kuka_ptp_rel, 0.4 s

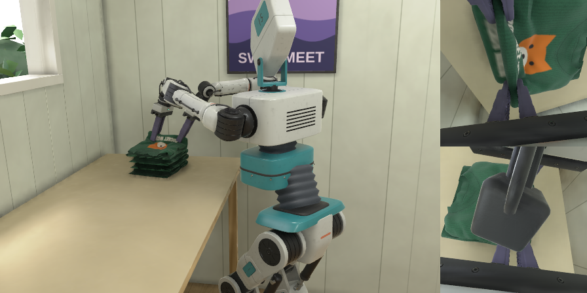R joints 103 13 -95 87 -96 65 -130, 554 67 931, 39 30 -87, 48 -87 -9, 11. L joints 105 1 -112 38 97 -85 -117, 671 130 928, 24 23 -94, -47 88 10, 14. Torso joints 269. Base. Camera -963 1209 1379, 72 -65 -25, -68 -73 -2

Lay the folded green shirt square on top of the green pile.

R: PTP_REL {A1 -0.49, A2 0.23, A3 -0.65, A4 0.10, A5 -0.82, A6 -0.31, A7 0.22}
R: GRIP(6.3)
L: PTP_REL {A1 -1.04, A2 -0.96, A3 0.08, A4 -1.53, A5 -0.36, A6 0.62, A7 -0.05}
L: GRIP(7.8)
